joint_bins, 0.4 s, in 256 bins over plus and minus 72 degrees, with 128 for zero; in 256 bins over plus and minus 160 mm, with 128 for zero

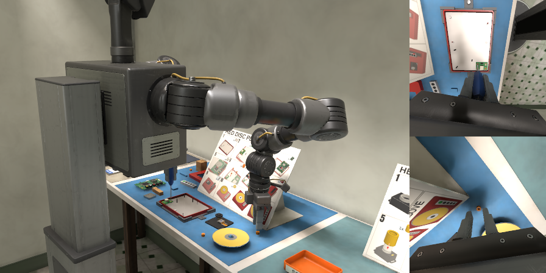R joints 83 31 -117 117 -64 -19 27, 402 -219 38, 0 0 -100, -57 -82 0, 24. L joints 97 14 -123 137 -63 -18 -80, 326 155 115, 0 0 -100, -96 29 0, 19. Torso joints 797. Base. Camera -483 -906 622, 66 71 -25, 73 -68 1

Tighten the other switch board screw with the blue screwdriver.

128 128 128 128 128 128 128 55 130 127 125 128 130 127 216 0 127 128 128 128
